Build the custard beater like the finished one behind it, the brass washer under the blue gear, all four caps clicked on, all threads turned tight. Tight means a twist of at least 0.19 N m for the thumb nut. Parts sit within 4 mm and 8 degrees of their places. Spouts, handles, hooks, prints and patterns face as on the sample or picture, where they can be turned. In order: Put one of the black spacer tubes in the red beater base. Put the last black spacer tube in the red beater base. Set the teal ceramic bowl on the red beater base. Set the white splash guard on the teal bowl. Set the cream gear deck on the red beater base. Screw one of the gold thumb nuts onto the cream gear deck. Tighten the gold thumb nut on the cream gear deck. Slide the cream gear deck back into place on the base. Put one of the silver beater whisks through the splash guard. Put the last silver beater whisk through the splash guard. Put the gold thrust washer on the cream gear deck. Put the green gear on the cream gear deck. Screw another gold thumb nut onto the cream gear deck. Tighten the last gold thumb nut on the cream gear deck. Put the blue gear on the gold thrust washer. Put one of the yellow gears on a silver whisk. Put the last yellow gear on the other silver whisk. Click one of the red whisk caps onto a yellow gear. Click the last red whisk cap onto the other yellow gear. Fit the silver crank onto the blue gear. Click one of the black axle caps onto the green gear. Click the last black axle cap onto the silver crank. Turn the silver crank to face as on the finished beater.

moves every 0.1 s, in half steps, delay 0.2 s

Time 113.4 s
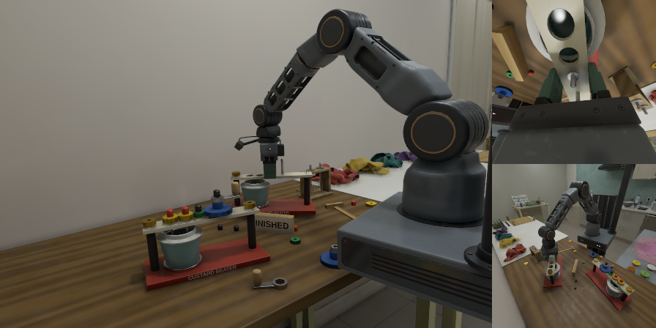C511 R517565505500600500508500600044e561467449

R500498497
R500496500
R500494500
R501492499
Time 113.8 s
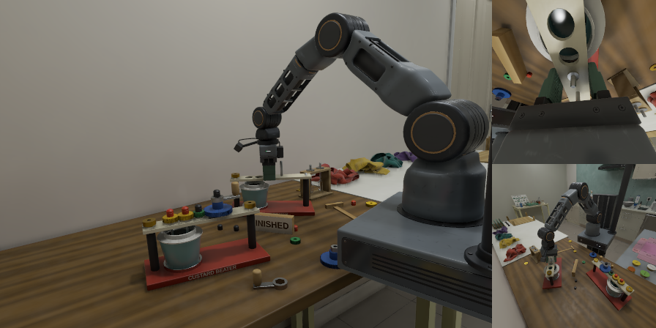C511 R517567505500600500508500600044e561469450

hold
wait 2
R500496500
R500500500
R501500499
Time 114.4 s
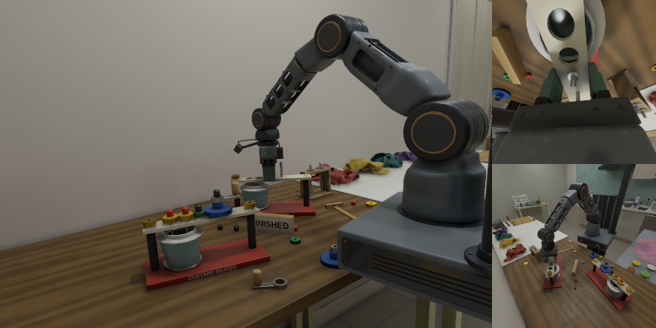C511 R517567505501600500508500600044e560469450

R501500499
hold
hold
R500488500
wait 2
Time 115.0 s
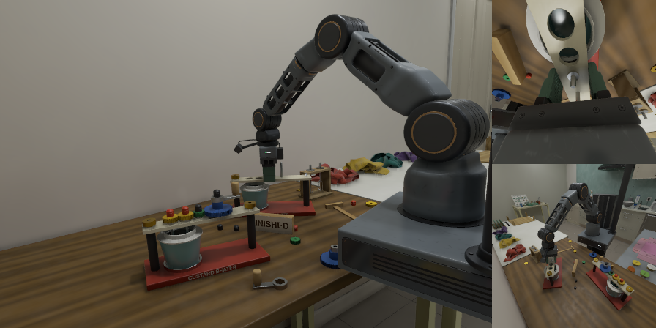C511 R517567505500600500508500600044e560469450

hold
R501488499
hold
hold
hold
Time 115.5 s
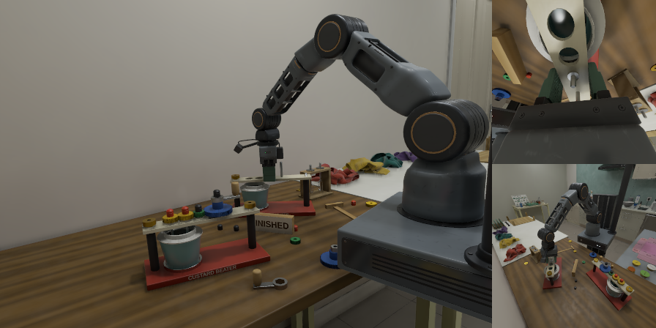C511 R517567505501600500508500600044e560469450

hold
R501488499501500501500
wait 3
R500500500500500500513
hold
hold
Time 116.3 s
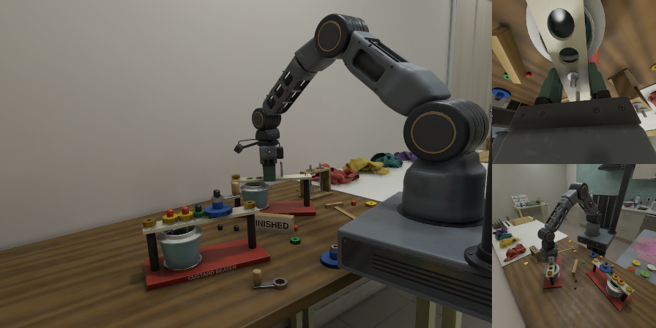C511 R517567505501600500508500600044e560469450

hold
R501502499500500500500
R501502499
R501494499
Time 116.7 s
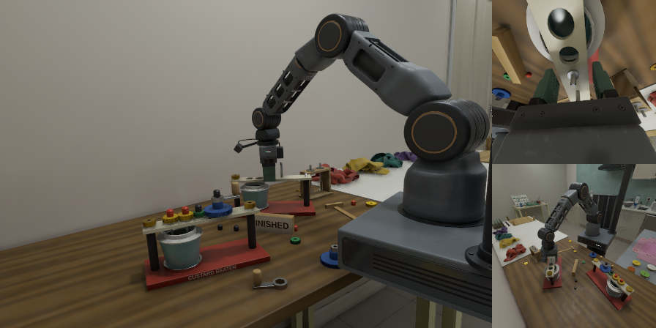C511 R517567505501600500508500600057e560469450

R500480500499500501500
R497456500
R499424499500504500500
R498412487500506500487
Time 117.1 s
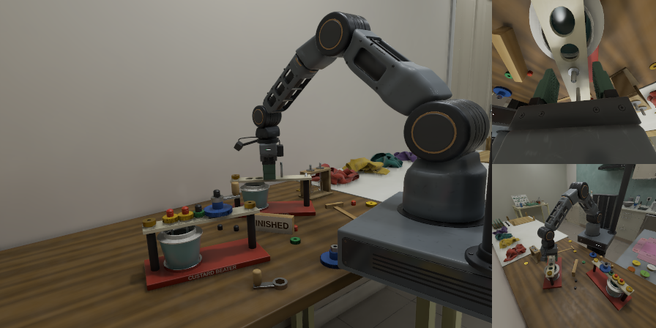C511 R517564505500600499508501600057e561468450

R497428465500510500500
R494464441500512500500
R490504418500514500500
R490536407500516500500
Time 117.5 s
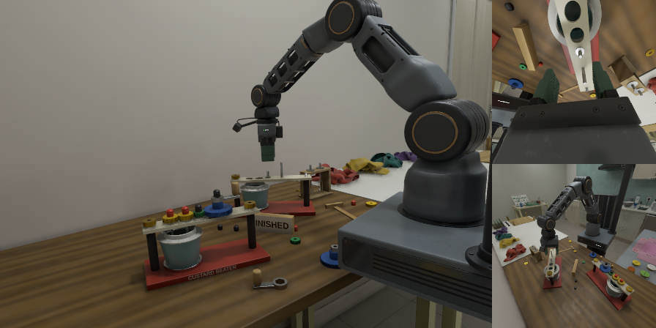C511 R517549501499600500513500599055e565461443

R491556408499516499500
R491566414499516499500
R492572420500516500500
R493576427500516500500
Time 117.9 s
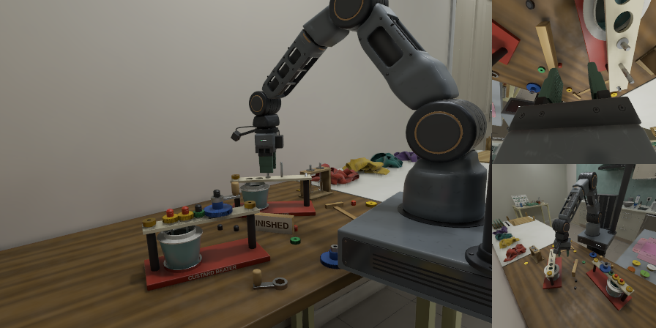C511 R515557482500600500525500597044e565457435

R494578438499516501500
R495570455499514501500
R497556473
R499538489500504500500
